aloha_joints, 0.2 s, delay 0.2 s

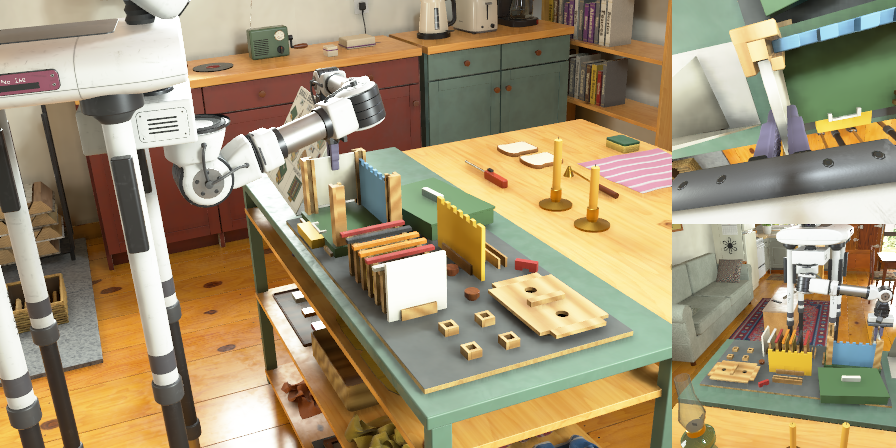R joints -8 103 -95 88 -77 85 88, 583 447 160, 0 0 -100, 14 -99 0, 9. Torso joints 646. Base. Camera 236 -1453 807, 16 91 -39, 98 -21 -7
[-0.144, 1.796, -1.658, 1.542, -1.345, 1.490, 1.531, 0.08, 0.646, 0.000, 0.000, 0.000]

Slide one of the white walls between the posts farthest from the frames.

[-0.140, 1.774, -1.679, 1.557, -1.372, 1.458, 1.540, 0.00, 0.646, 0.000, 0.000, 0.000]
